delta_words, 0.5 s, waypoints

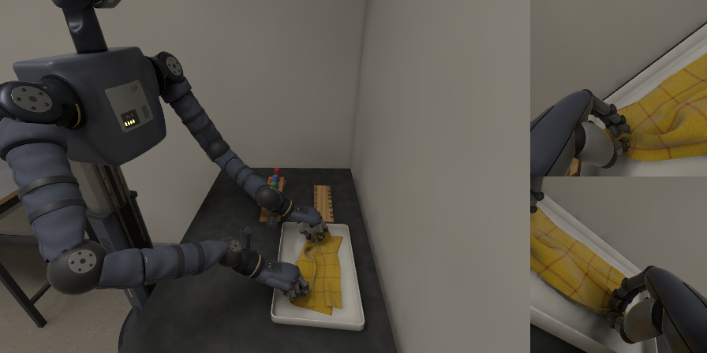R 35 658 493, 29 96 -4, 95 -29 -13, 6, tips 16 38 123, 24 59 125, 6 60 124, -10 42 60, -21 39 56. L 128 659 697, 29 96 -4, -95 29 13, 5, tips 16 -36 123, 24 -55 126, 6 -56 124, -10 -41 61, -21 -39 56. Camera 685, -3 50 86, 100 7 0

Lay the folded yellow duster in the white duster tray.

R right 6 up 12 near 2 tipaway 0 open 24t499486501i499511501m500509502r500499506l500500504 L right 6 up 12 tipaway 0 open 29t499515501i499485499m500487501r501501504l500500504
